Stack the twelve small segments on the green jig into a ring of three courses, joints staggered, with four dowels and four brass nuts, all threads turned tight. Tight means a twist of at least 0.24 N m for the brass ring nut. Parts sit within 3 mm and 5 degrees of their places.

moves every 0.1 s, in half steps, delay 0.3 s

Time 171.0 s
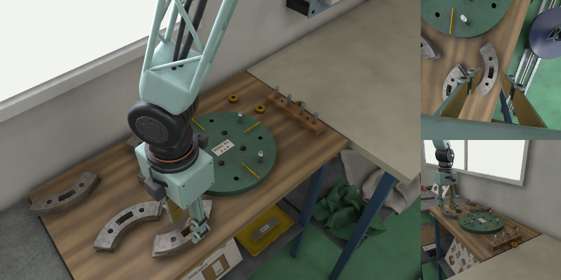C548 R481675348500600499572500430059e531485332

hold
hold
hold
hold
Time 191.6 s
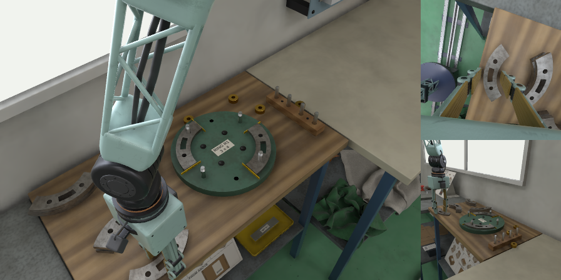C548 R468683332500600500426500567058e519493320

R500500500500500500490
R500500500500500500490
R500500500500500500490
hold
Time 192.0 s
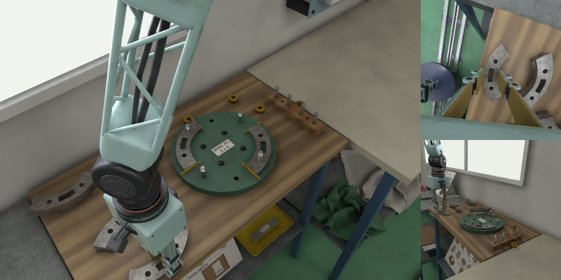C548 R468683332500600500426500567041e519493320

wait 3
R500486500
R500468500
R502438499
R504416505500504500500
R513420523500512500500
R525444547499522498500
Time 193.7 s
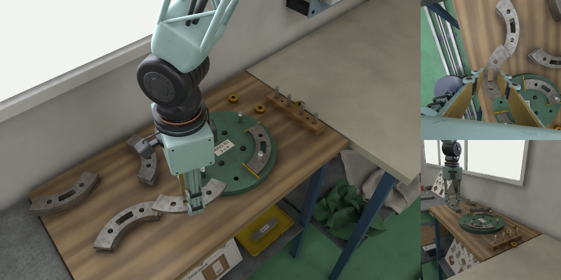C548 R488665365499600498476501597041e542478340

R533504553505526496500
R519508534505516496500
R509510516504508499500
R504508507504504499500
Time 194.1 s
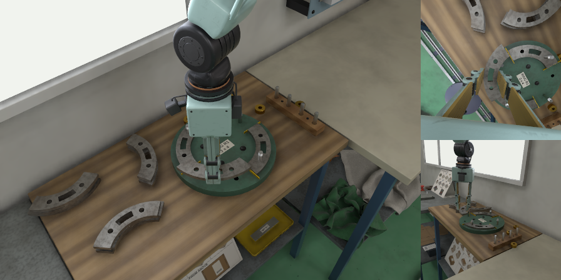C548 R498665381499600498506502600041e548478351

hold
R499498498
hold
hold
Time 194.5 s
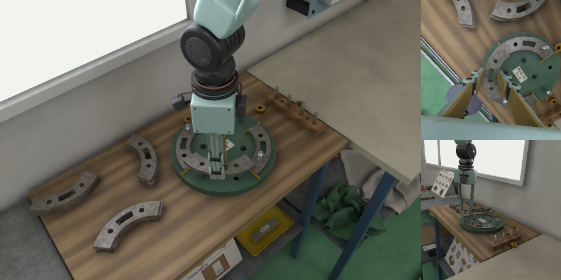C548 R499667384500600500510500599041e547479353

R500504500
R501514502
R501524502
R500530500
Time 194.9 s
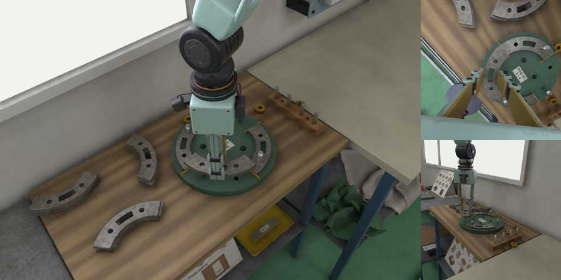C548 R499668383500600500510500599041e547479353

R500532500
R500530500
R500522500
R500512500
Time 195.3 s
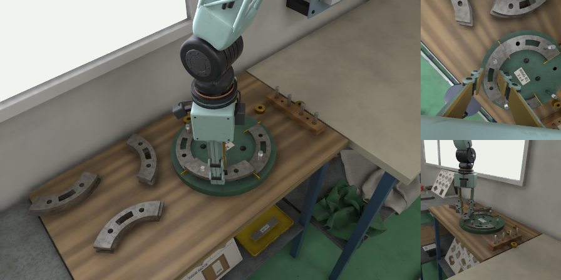C548 R499674384501600500510500599041e543484355

R500502500
hold
hold
hold
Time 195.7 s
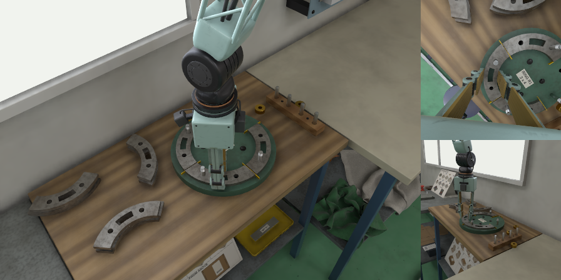C548 R499678384500600500510500599041e541486357

R500500500500500500517
hold
hold
hold
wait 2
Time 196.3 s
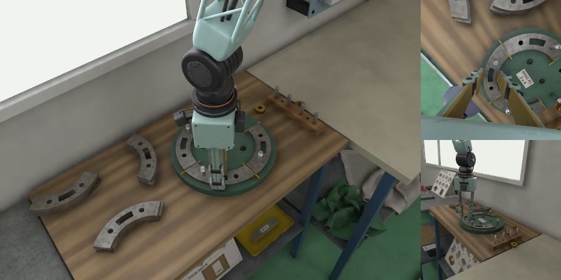C548 R499678384500600500510500599046e541486357

R500494500
R500480500
R497460499
R492442494500496500500
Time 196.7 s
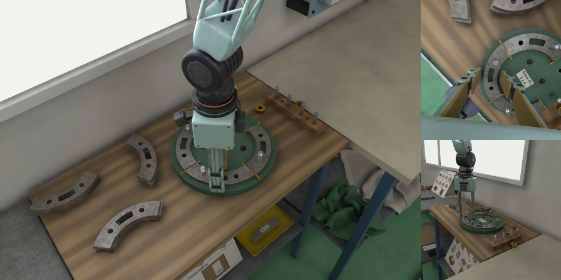C548 R499677384500600500510500599058e541486356

R472444486500488500500
R446466475499478498500
R417490461499468498500
R397500450499460498500
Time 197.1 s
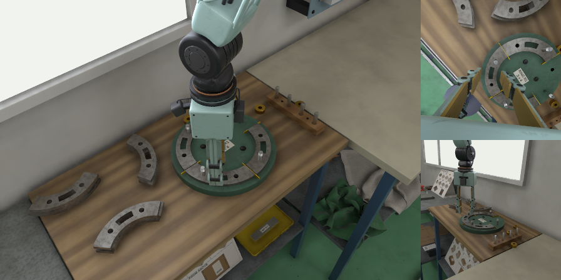C548 R497667382499600501506499600058e546479351

R386500443500454500500
R382502443499452503500
R382500443497452503500
R382500443497452503500
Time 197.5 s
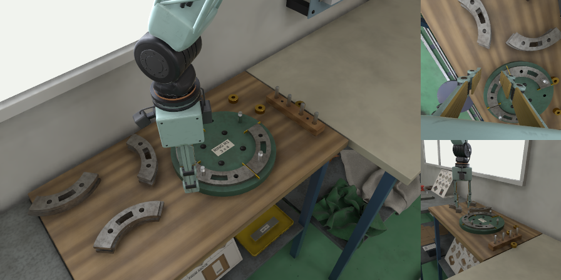C548 R476665372502600501478500597058e536484343

R392510448499458504500
R411522456499464504500
R439530471497474505500
R466536485497488505500
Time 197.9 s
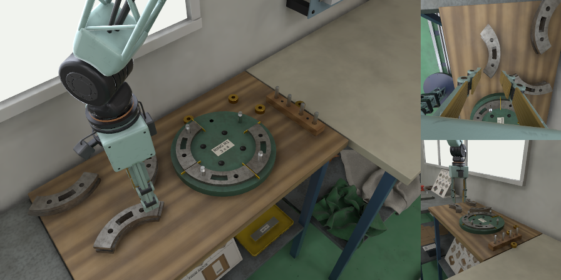C548 R451665360502600501446501584058e524492334

R486532494498496507500
R495522497
R502510499
hold
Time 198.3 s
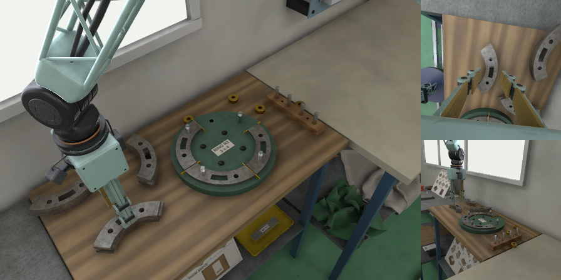C548 R442672356502600500436501577058e517500332

R500502500
hold
hold
R501508502
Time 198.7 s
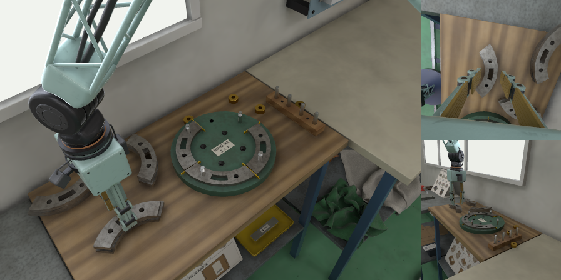C548 R442674356500600500436500577058e517500333

R501514502
R503520501500502500500
R503518501
R501514502500502500500
R500508500
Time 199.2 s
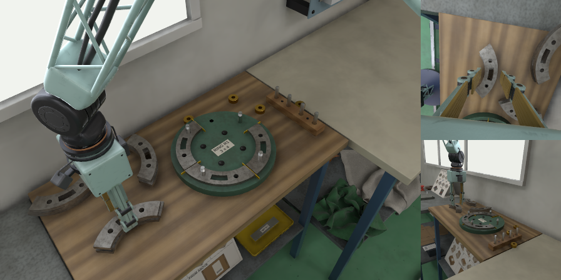C548 R443676356500600500436500577058e515501333

hold
hold
hold
R500500500500500500460
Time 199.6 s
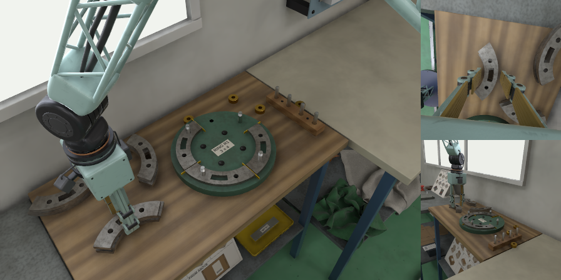C548 R443678356500600500437500578058e515503334

R500500500500500500460
R500500500500500500460
R500500500500500500460
R500500500500500500460
R500500500500500500490
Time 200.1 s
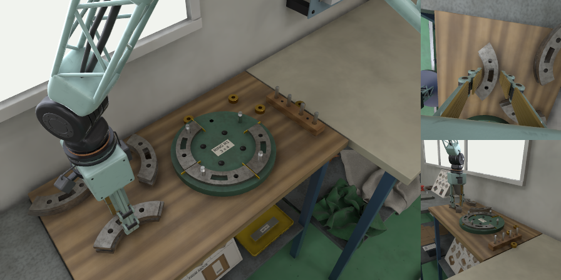C548 R443678356500600500437500578042e515503334

R500500500500500500490
R500500500500500500490
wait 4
R500488500
R501472502
R504448505500502500500
R510430514500504500500
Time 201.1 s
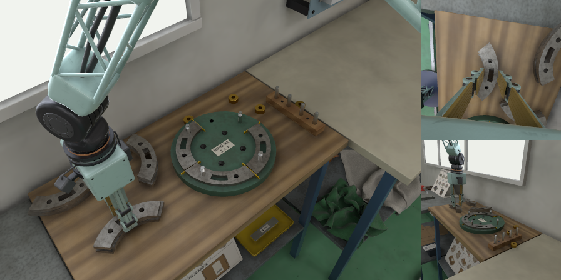C548 R443678356500600500437500578041e515502334

R528442535499510498500
R543464558499516498500
R558488580497522499500
R570492591500526500500
